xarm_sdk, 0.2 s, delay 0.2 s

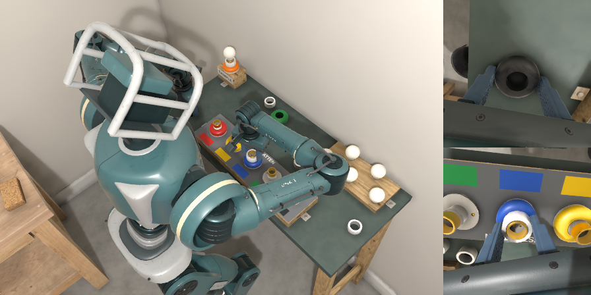R 348 0 68, 0 0 -100, -32 95 0, 39. L 343 355 14, 1 0 -100, 0 -100 0, 62. Base. Camera -130 -609 1195, 30 50 -81, 76 -64 -11
right.set_servo_cartesian([347.6, 0.3, 68.5, -179.9, 0.1, -161.6])
right.set_gripper_position(301)
left.set_servo_cartesian([343.4, 354.7, 14.1, 180.0, -0.3, 0.1])
left.set_gripper_position(479)
base.move(0.0, 0.0, 0.0)

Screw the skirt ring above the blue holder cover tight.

right.set_servo_cartesian([347.3, -0.8, 67.2, -179.6, 0.4, -215.5])
right.set_gripper_position(241)
left.set_servo_cartesian([343.3, 354.5, 14.1, 180.0, -0.3, 0.1])
left.set_gripper_position(419)
base.move(-0.2, 0.0, 0.0)
